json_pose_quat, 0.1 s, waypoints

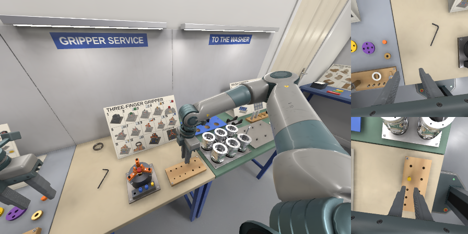R 450 -234 81, -1 1 -100, -100 -1 1, 22. L 459 295 162, 0 0 -100, 0 -100 0, 54. Base. Camera 135 -36 586, 75 -34 -57, -41 -91 0
{"right": {"position": [0.450, -0.234, 0.081], "rotation": [0.001, -0.710, 0.704, 0.005], "gripper": 0.022}, "left": {"position": [0.459, 0.295, 0.162], "rotation": [0.002, 1.000, 0.001, 0.000], "gripper": 0.054}, "base": [0.000, 0.000, 0.000]}

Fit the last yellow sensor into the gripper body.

{"right": {"position": [0.455, -0.261, 0.047], "rotation": [-0.001, -0.708, 0.706, 0.001]}, "left": {"position": [0.460, 0.295, 0.162], "rotation": [0.001, 1.000, 0.001, 0.000]}}
